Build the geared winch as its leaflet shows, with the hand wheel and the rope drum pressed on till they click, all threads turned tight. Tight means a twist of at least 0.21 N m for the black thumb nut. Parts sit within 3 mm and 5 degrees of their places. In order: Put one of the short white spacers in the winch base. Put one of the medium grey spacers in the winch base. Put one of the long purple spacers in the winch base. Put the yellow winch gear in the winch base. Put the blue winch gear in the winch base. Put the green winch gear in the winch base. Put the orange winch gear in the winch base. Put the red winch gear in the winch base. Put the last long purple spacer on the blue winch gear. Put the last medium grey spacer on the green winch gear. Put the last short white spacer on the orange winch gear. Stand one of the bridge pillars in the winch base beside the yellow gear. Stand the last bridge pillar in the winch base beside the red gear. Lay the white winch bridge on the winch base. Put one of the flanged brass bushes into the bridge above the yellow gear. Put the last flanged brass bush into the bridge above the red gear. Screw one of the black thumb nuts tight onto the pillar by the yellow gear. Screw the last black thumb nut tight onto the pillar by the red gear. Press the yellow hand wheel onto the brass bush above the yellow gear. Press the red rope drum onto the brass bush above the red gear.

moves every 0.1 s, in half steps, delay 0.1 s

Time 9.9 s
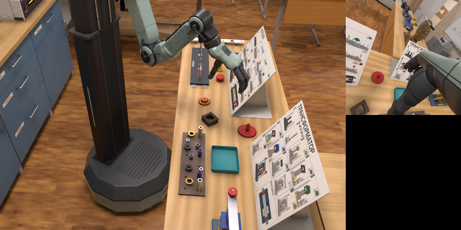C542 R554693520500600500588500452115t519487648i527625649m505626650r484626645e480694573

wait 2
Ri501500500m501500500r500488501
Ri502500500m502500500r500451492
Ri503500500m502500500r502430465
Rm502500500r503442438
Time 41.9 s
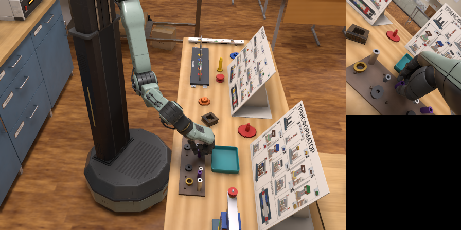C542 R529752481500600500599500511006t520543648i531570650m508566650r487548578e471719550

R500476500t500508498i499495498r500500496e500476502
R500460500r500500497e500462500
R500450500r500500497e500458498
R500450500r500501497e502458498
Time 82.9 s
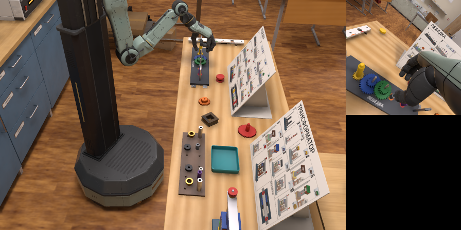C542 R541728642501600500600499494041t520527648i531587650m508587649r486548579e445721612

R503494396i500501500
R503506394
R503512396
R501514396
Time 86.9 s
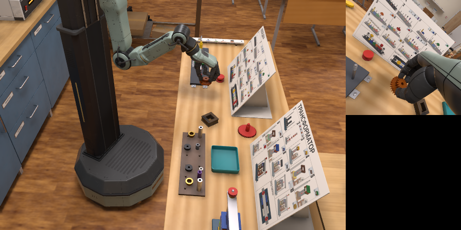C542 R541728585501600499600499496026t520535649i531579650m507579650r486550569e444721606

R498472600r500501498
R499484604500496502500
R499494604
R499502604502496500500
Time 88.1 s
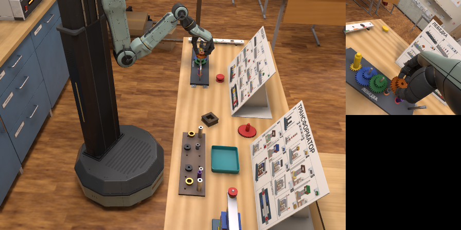C542 R540733641500600499600500502026t520535649i531579650m507579650r486551567e441721611

hold
R500500500502500500500
R500500500
hold
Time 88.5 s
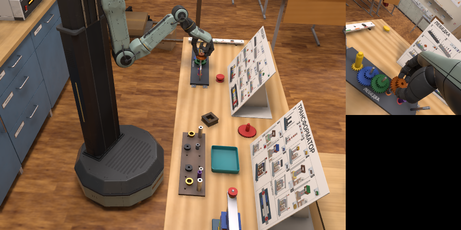C542 R540735642500600500600500503026t520535649i531579650m507579650r486551567e440721610

R498502500
R496508503
R498510502
R500510500
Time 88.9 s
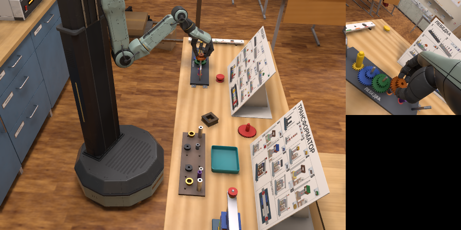C542 R539736642500600500600500503026t520535649i531579650m507579650r486551567e439721610

R500510500
R500510500
R500510500
R500510500
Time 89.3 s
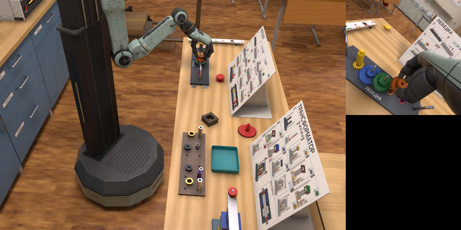C542 R539738642500600500600500503026t520535649i531579650m507579650r486551567e438721610

R500506500
hold
hold
R500518500
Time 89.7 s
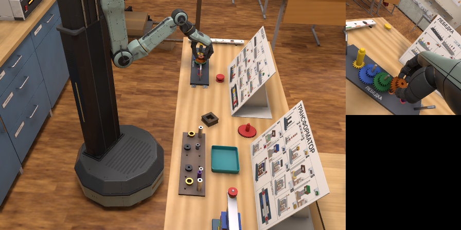C542 R539739642500600500600500503026t520535649i531579650m507579650r486551567e438721610

R500534500500502500500
R500528500500508500500
R500512500500514500500
R500506500500518500500
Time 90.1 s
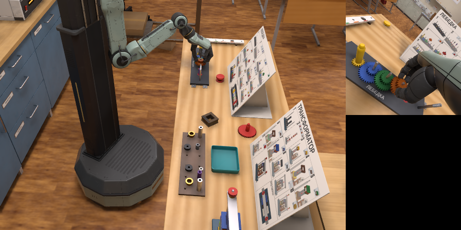C542 R539744642500600500600500497026t520534649i531579650m507579650r486551567e436721609

R500504500500518498500
R500502500500518500500
R500500500500518500500
R500500500500516500500
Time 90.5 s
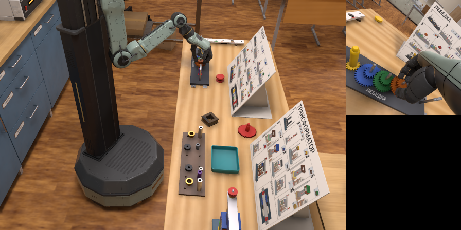C542 R539745642500600500598500483026t520534649i531579650m507579650r486551567e437721609

R500502500498512500500
R500506502498506500500
R500510500
hold
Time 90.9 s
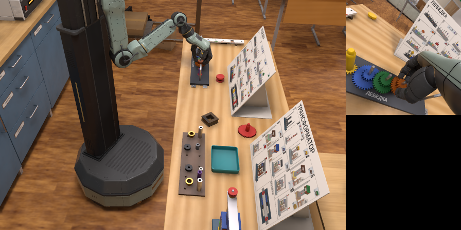C542 R539746642500600499597500477026t520534649i531579650m507579650r486551567e437721610

hold
hold
R500500500t500512497i499495499m500494498
R500502500t500499500i500499500m500499500
Ri500501500m500501500
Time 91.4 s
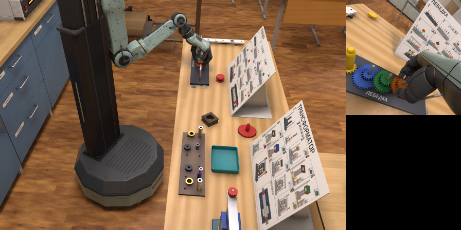C542 R539747642500600499597500477027t520534649i531580650m507579650r486551567e437721610

hold
Rt500501500i500501500m500501500
Rt500499500i500501500m500501500
Rt500495500i500505500m500505500r500500501
Rt500491499i500509500m500509499r500498506
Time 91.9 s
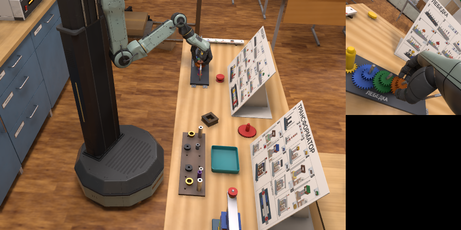C542 R539747642500600499597500477033t520530649i531582650m507582650r486551567e437721609

Ri499507500m501506499r500497508
Rt500496500i499502500m501503500r500497508
R502494500t499500500r500499506
R503470493r500500504
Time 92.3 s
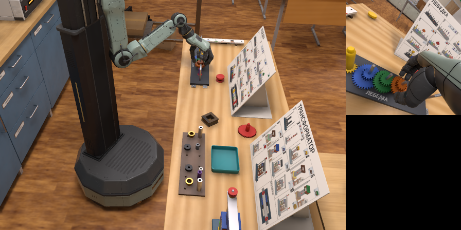C542 R539746642500600499597500477046t520523649i531588650m508589650r486548577e437721610

R507444481t500503500i500499500m500498500r500501503
R518446448t500506500i500496500m500495500
R529462420t500508500i500492500m500495500r500500501
R535472407t500504500i500495500m500495500
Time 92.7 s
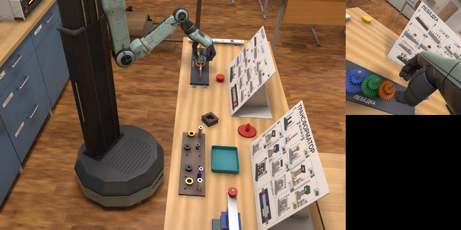C542 R543736632500600500597500477036t520529648i531584650m508585650r486549580e442721611

R537476405t500503500i500495500m500495500
R535478405500502500500t500503500i500497500m500495500
R535480405t500499500i500501500m500499500
R537480403t500505499i500497499m500497499r500500499
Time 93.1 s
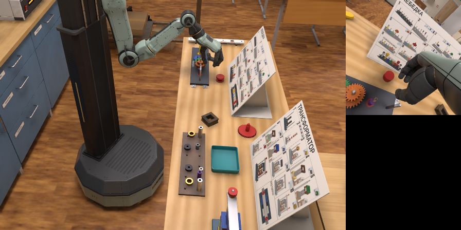C542 R551731610500600501597501477028t520532648i531580650m508579650r486548580e449720609

R535482403t499500500i500499500m500499500r501500500
R535482405t500502500i500499500m500499500r501500500
R537480405t501509498i499496499m500495498r500500498
R535480405t500500501i500499500m500500501r499500500
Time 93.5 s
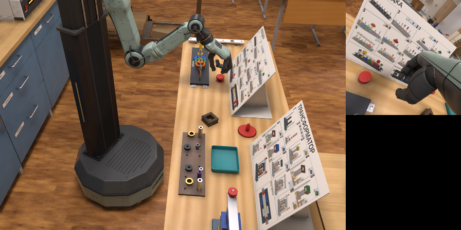C542 R558727592500600501597501477025t519534648i531578650m508578650r487548580e457719606

R535480405t500502500i500499500m500499500
R535482405t499496501i501502501m500503501
R535482405
R535480405
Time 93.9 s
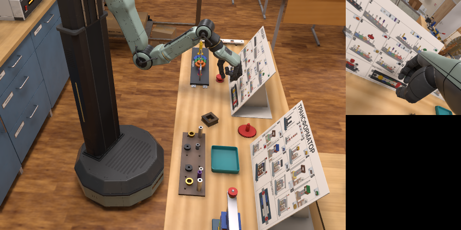C542 R566723570499600501597501477023t519536648i531577650m508578650r486548579e468715597

R537480403t500499500
R537482403
R535486403
R535496403
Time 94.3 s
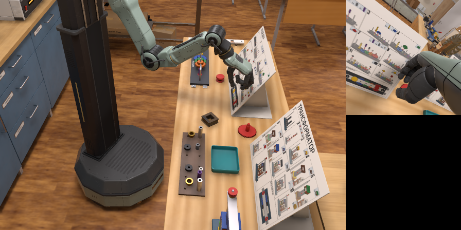C542 R575719549499600501597501477025t519535648i531578650m508578650r486548579e479709586

R535508407
R534530413
R530550422
R523572440
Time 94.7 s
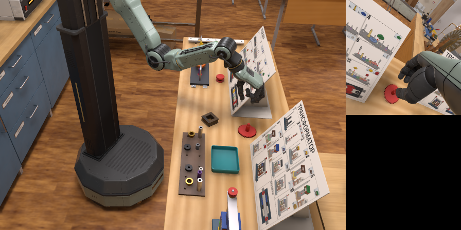C542 R583725526499600501597501477025t519535648i531578650m508579650r486548579e487699573

R516584459
R507580479
R503566493
R502540502
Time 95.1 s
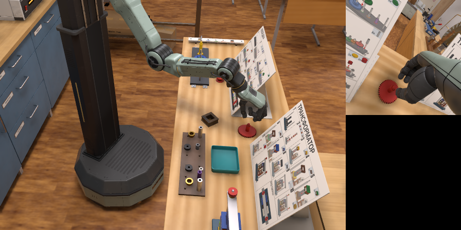C542 R585742520499600501597501477025t519535648i531578650m508579650r486548579e486699571

R501514504
hold
hold
R500506502
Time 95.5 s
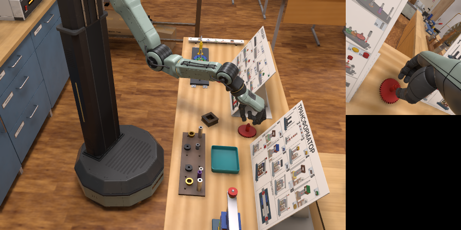C542 R585743520500600500597500477025t519535648i531578650m508579650r486548579e486700572

R501514504
R501526504
R500536502
R500540500
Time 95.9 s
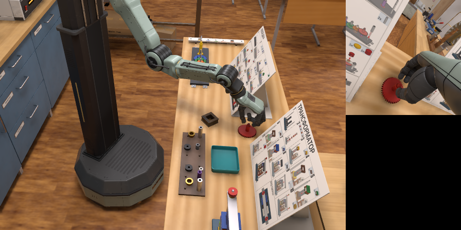C542 R585749521500600500597500477025t519535648i531578650m508579650r486548579e485700573

R500538500t500501500i500498500m500498500
R500528500t500504500i500495500m500495500
R498520500i500495500m500495500
R500510500t500504500i500495500m500495500
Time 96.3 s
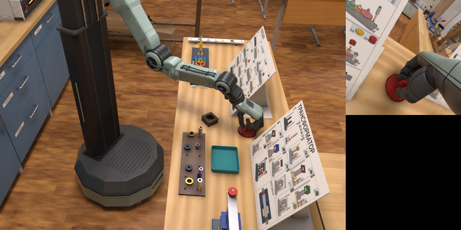C542 R585755521500600500597500477019t519537648i531575650m508575650r486548579e485701573

Rt500503500i500495500m500495500
Rt500503500i500495500m500495500
Rt500503500i500494500m500495500
Rt500499500i500494500m500497500
